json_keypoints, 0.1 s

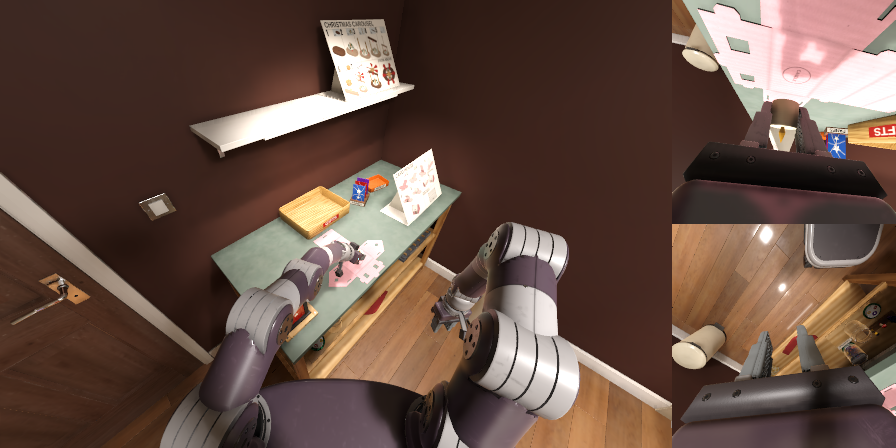R 347 -343 102, -4 0 -100, -15 99 0, 36. L 670 -89 74, 53 -47 -71, 66 75 0, 35. Base. Camera 25 0 859, 73 2 -68, 2 -100 0
{"right": {"points": [351.9, -342.5, 221.4, 351.5, -370.4, 101.4, 343.3, -315.0, 101.6]}, "left": {"points": [606.9, -33.3, 159.6, 688.4, -68.8, 74.5, 652.3, -109.6, 74.4]}, "base": [0.0, 0.0, 0.000]}

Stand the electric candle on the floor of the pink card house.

{"right": {"points": [352.9, -342.4, 221.1, 352.5, -370.3, 101.1, 344.2, -315.0, 101.3]}, "left": {"points": [598.4, -43.9, 158.4, 676.9, -84.0, 73.1, 641.5, -120.7, 73.0]}, "base": [6.8, -13.4, 0.038]}
